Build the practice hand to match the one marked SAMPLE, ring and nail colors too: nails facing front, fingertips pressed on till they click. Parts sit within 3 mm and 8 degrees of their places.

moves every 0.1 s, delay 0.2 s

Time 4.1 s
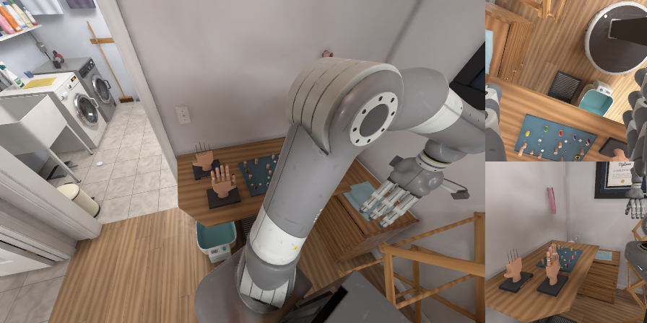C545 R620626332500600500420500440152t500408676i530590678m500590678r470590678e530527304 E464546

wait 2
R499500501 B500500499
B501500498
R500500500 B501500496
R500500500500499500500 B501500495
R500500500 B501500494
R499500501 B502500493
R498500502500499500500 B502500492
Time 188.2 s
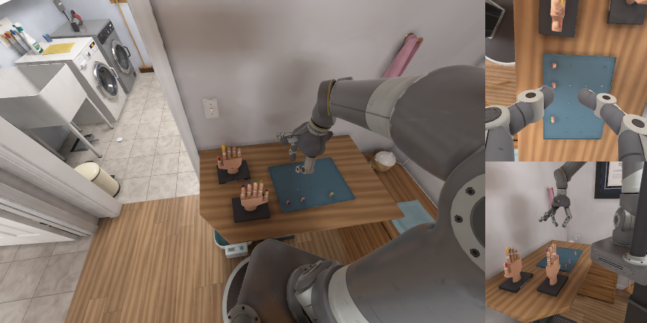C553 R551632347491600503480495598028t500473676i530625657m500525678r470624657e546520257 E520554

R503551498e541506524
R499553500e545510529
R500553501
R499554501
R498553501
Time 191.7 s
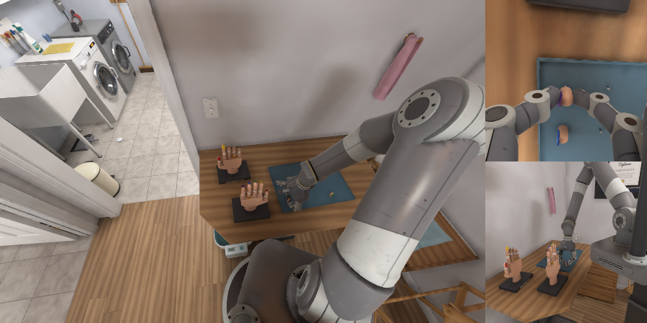C553 R558703344491600503479495598011t500482675i530606671m500516677r470613666e578545306 E520554

R500450500
R500448500i500505497r500493504
R500448500
R499448501
R497448503r500497501
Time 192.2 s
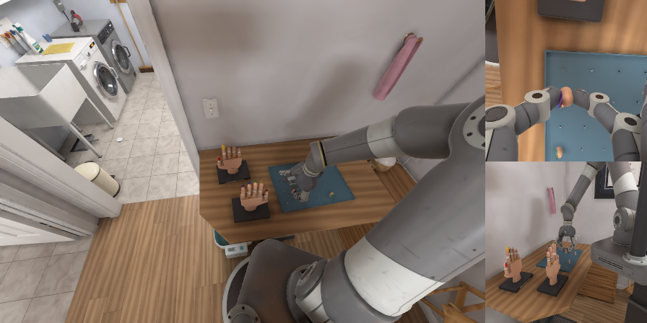C553 R558676344491600503479495598011t500482674i530604673m500516677r470602673e575530284 E520554

R492450507
R481460516r500497501
R470472524r500496501e500501505
R463485531
R460495533
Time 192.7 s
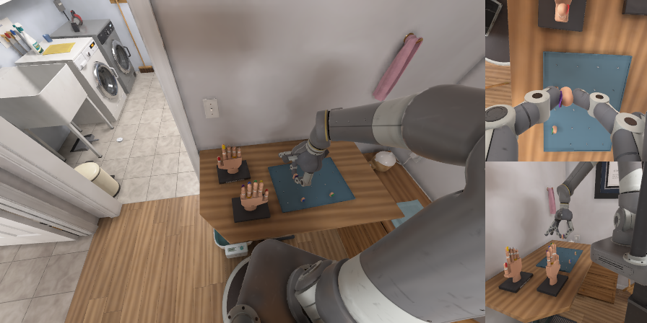C553 R552650349491600503480495598011t500482674i530607671m500516677r470597675e560522267 E520554

R458499533
R458500534
R459500533
R459500532501499501500
R459499533
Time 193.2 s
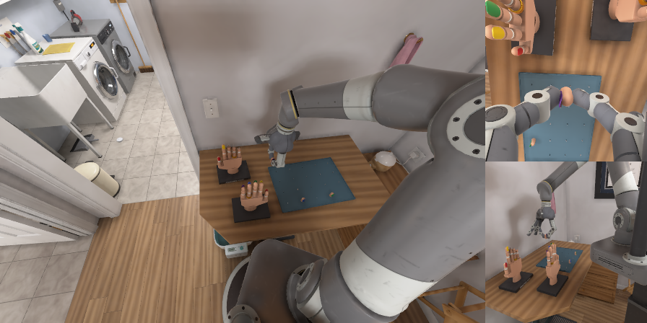C553 R529648366491600502480496598011t500482674i530607671m500516677r470594676e566528284 E520554

R459500533
R459501533
R460502531501499500500
R466506527e486522531
R472510522501500500500
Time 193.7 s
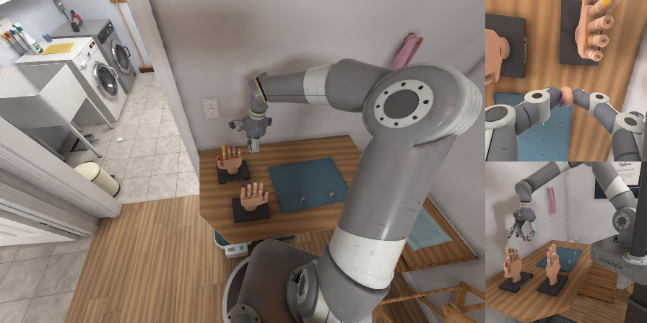C553 R505648384491600502479496598011t500482674i530607671m500516677r470594676e561538304 E520554

R483513514
R492514507
R498508502t500524489m500463479r500499501
Rt500521491m500466483
Rt500516494i500498501m500474488r500496502
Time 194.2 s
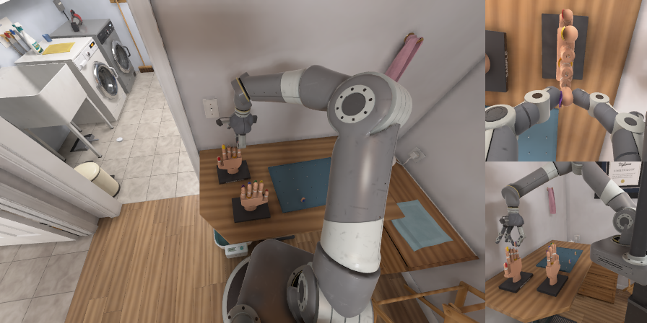C553 R494654393491600502478496598011t500482674i530607671m500516677r470594676e554548317 E520554

Rt500511496m500481492
R500500500t500511496i500499500r500499500
R500501500i500503498m500482492r500501499
R499502500
R499504500t500511496i500506496r500502499
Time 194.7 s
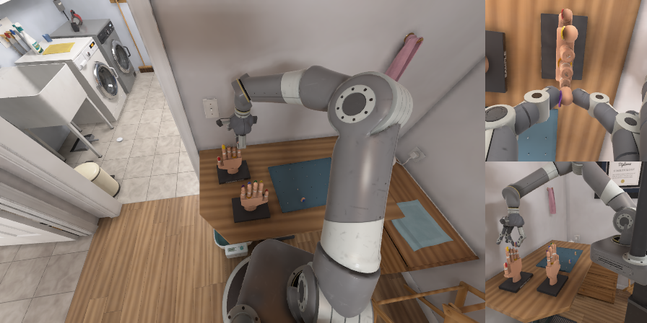C553 R494655393491600502478496598012t500481675i530601675m500516677r470591677e554548317 E520554

R500506500
R501507499
R500507499
R500507500
R500508500t500514494i500506496m500478490r500501500
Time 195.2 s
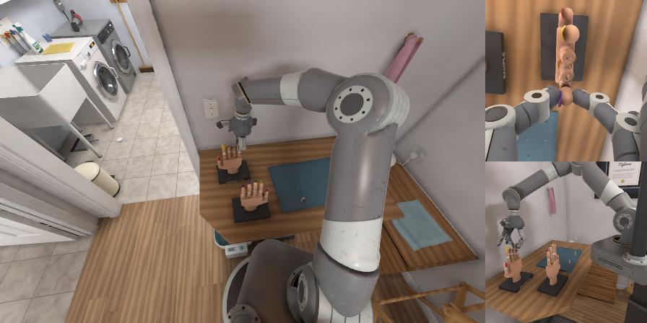C553 R494657393491600502478496597012t500481675i530602674m500516677r470593676e554549318 E520554

R500509500t500517493m500474488
R500510500t500520492m500469485r500501500
R500509500t500522490m500465482
Rt500525488m500462478
R500501500t500526487m500460477
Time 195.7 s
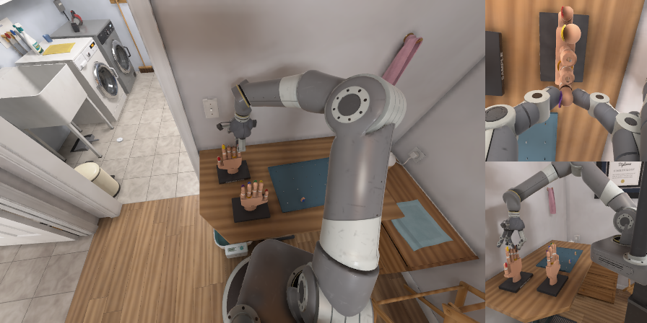C553 R494660393491600503478495598011t500481675i530603674m500516677r470595676e554550319 E520554

R500498500
R500497500
Rt500524489m500463480r500499500
Rm500462479
Rt500526487m500460477
hold
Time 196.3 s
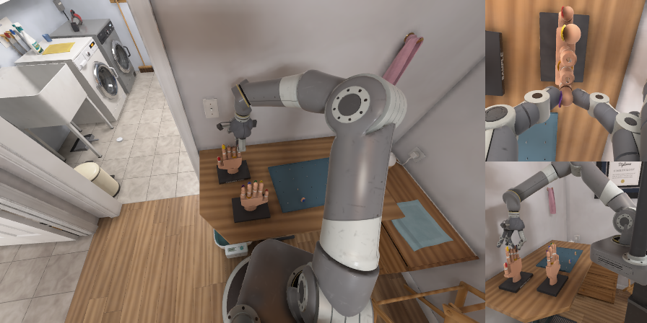C553 R494660393491600502478496598011t500482675i530603673m500516677r470594676e554550319 E520554

Rr500501500
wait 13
R500500499
R500502499t500520491i500504498m500470484
R500501499t500507498i500501499m500489496
R500499500t500499500i500499500m500501500
R500496500t500498500i500499501m500502500
R500491500t500497500i500496502m500502500
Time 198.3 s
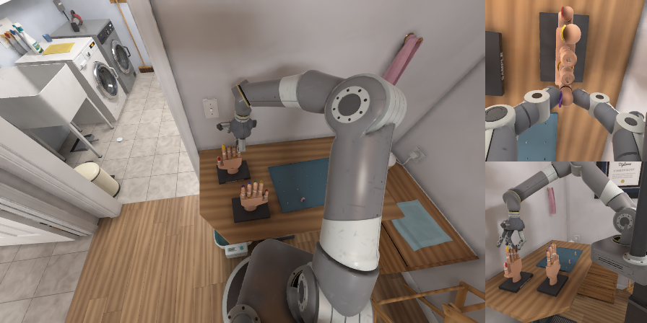C553 R494660393491600503478495598012t500481675i530604673m500517677r470595676e554550319 E520554

R500480500t500496500m500503500
R502470499t500494500i500511493m500506500r500514492
R507462496t500496500i500516490r500520489
R515462492i500518487r500520488
R527480484t500499500i500512491r500516489e515484478
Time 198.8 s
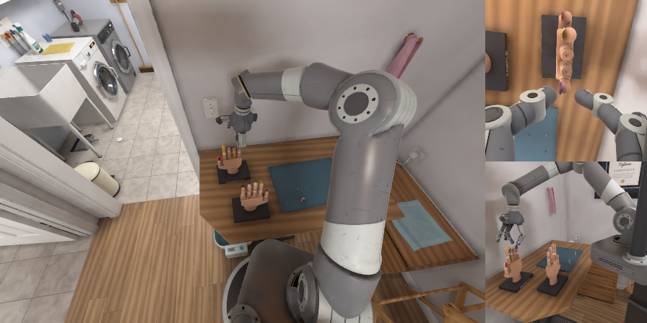C553 R494649393491600503478495597024t500475675i530607671m500522678r470602673e554546316 E520554

R538501479499500499500i500509492r500511492e519486477
R542516478i500505496r500507494e518488479
R541522477500500499500i500504496r500503497e516490481
R540523477500501498500r500503498e514491483
R540523477i500502498m500501501r500503497
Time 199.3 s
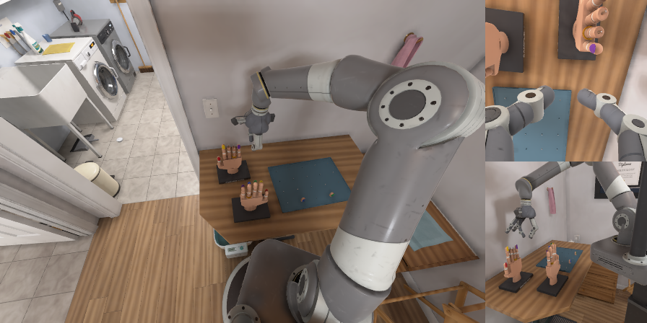C553 R512646383491600503478495597028t500474675i530623659m500524678r470622660e561537303 E520554

R540523478500500498500r500503497
R540523478
R539523477
R540523477500501498500
R540523478
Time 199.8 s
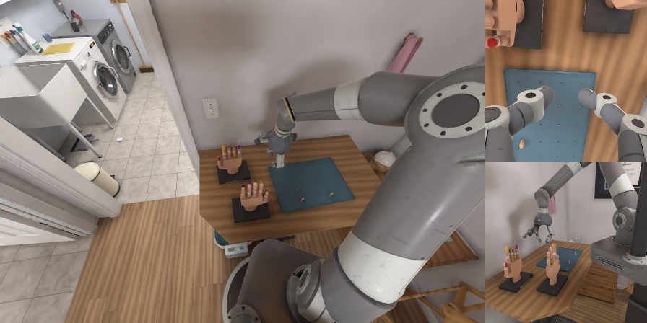C553 R535659371494600504478495598029t500473675i530625657m500525678r470624657e569533294 E520554

R539523478500500498500
R540523477
R540523477500501498500e516503493
R540524478e517504495
R538526479
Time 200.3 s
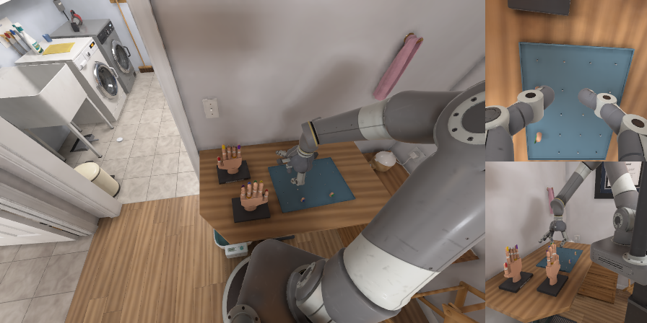C553 R558672358497600504479495598029t500473675i530625657m500525678r470624657e575532288 E520554

R532532482500500499500
R526537485500500498500
R516537490
R508534495
R503527498
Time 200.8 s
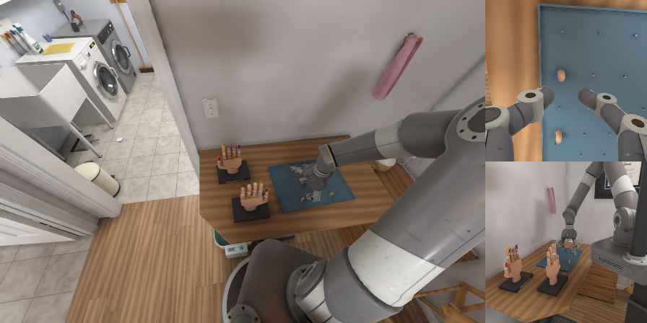C553 R576690348498600504480496598029t500473675i530625657m500525678r470624657e585537291 E520554

R501519500
R500509500
hold
hold
hold
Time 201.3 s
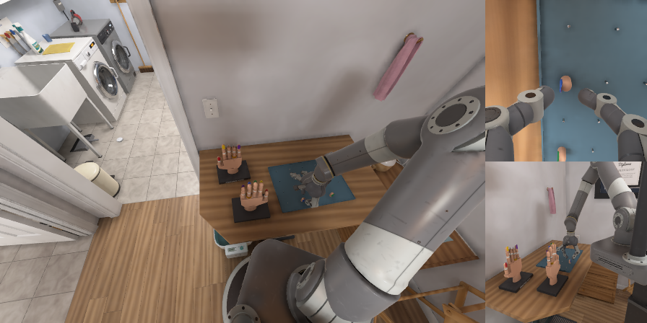C553 R577701347499600504480496598029t500473675i530625657m500525678r470624657e587544300 E520554

R500510501
R500520501t500502501m500497500
R500521500t500504499i500498502m500492497r500499501
R500516500t500501500i500500501m500498499r500501500
R499508499
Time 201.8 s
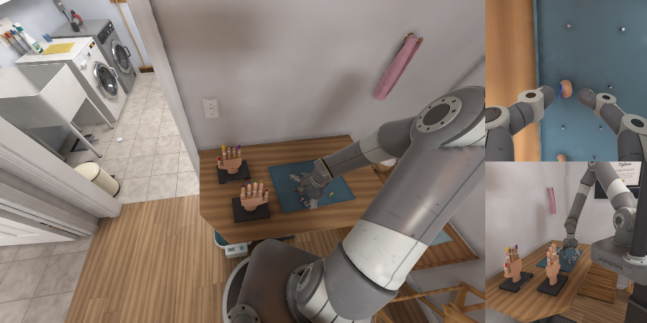C553 R577707348499600504480496598027t500474676i530625657m500524678r470624657e586547304 E520554

R500502499
Rm500501501
R500500500t500503501i500501499m500498501
Rt500504501m500496501
Rt500504500m500495500
Rt500505500m500494500
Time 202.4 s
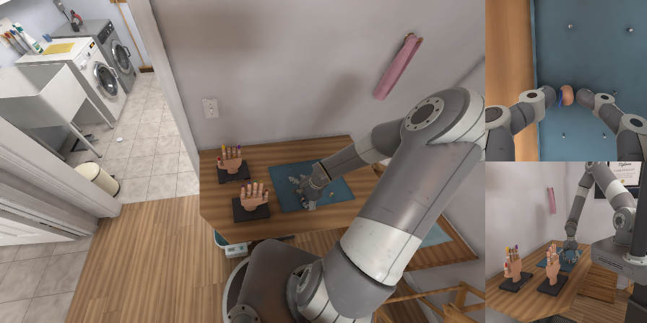C553 R577710348499600504480496598024t500475676i530623658m500522678r470624658e586549308 E520554

Rt500504499i500501499m500494498
Rt500514495i500498501m500479491r500498502
R500499500t500523489i500495504m500466481r500494505
R500495500t500524489i500492506m500465481r500490508
R500488500i500494505m500466482
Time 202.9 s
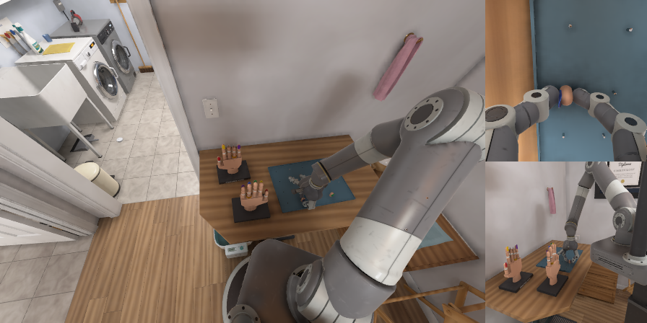C553 R577710348499600504480496598013t500480676i530622660m500516678r470624658e586549308 E520554

R499480500i500496503r500492506
R499472500i500498501r500492505
R494463503r500492505
R489457506i500498501r500492505e495479470
R481457510t500522490i500495503r500492505
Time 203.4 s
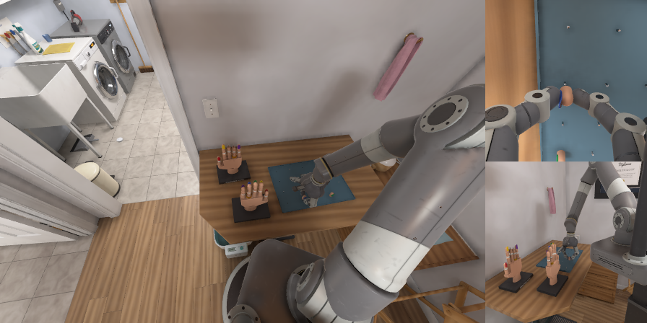C553 R577701348499600504480496598011t500482675i530610669m500516677r470611668e586544301 E520554

R474460513
R469463516i500495503m500467483
R466466518
R464467519
R464467519i500498501
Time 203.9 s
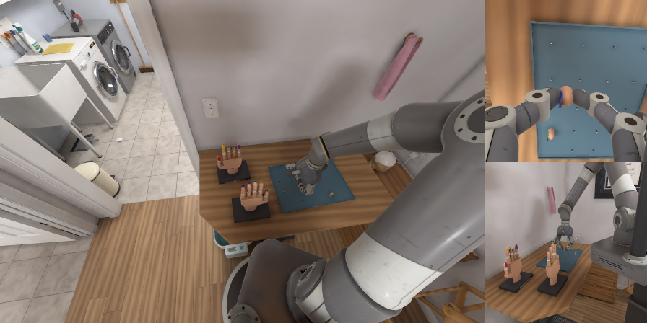C553 R565678353500600505480495598011t500482675i530604672m500516677r470600674e578533288 E520554

R465467518
R465467517
R465468518500499500500i500498501
R464469519e492500504
R462472519
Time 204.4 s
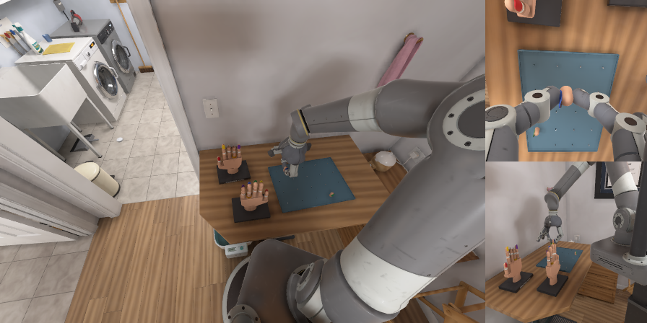C553 R545659363499600504480496598011t500482675i530601674m500516677r470600675e568529286 E520554

R461476520
R458483522
R456489523
R455495523500499501500
R455498523
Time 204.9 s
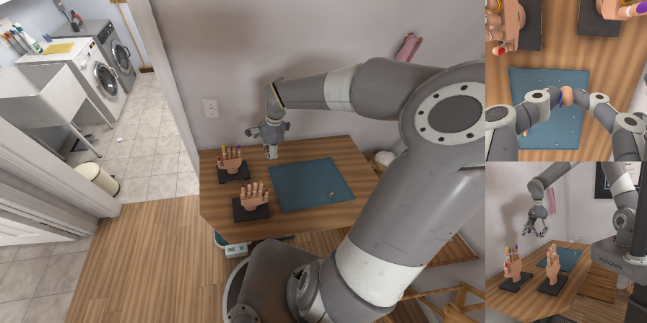C553 R523645374500600504479496598011t500482675i530600674m500516677r470600675e562531292 E520554

R455501523
R455502523
R462507520
R470511515e486518522
R482514509e492514516
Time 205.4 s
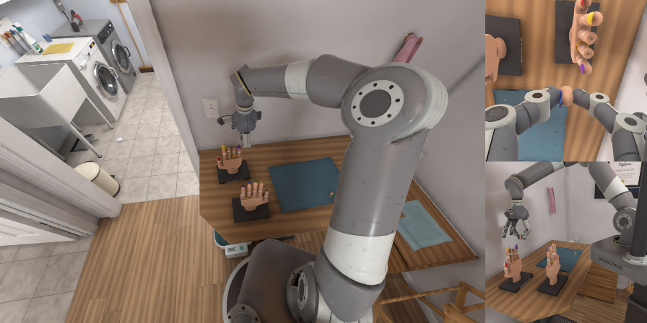C553 R498644387499600503478496598011t500482675i530600674m500516677r470600675e553541309 E520554

R492513504e496508509
R498508501
R500502500
hold
hold
